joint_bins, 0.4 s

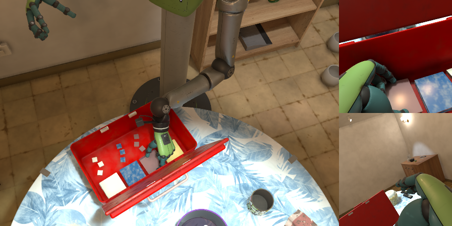R joints 46 38 -13 117 -106 58 -120, 540 -115 528, 10 93 -37, 96 1 30, 96, tips 15 -12 123, 21 106 124, 4 106 125, -13 107 122, -28 104 102. L joints 15 13 -20 91 -20 -74 98, 605 242 34, 43 -19 -88, -41 -91 0, 36, tips 15 -13 125, 15 -83 126, 6 -45 64, -10 -43 56, -22 -42 51. Camera 1008 498 1310, -43 -21 -88, -51 86 4

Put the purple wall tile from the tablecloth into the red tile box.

128 128 128 128 128 128 128 255 128 128 128 128 128 128 128 128 128 128 128 128 128 128 128 127 127 129 123 128 134 130 55 128 128 128 128 128 128 128 128 128 128 128 128 128 128 128
